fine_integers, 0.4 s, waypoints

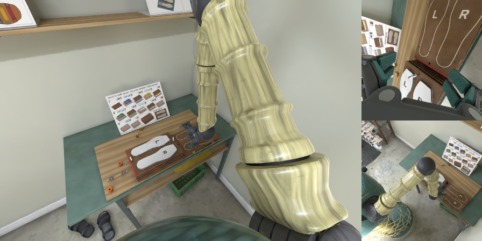R 659 -335 161, 66 8 -75, -74 -9 -66, 112. Base. Camera 125 -36 844, 67 -32 -67, -43 -90 0
65938,-33525,16055,-18865,16766,-6371,11198,0,0,0

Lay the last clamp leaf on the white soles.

62385,-44204,15147,-16519,14891,-8537,11200,-1,-1,-2
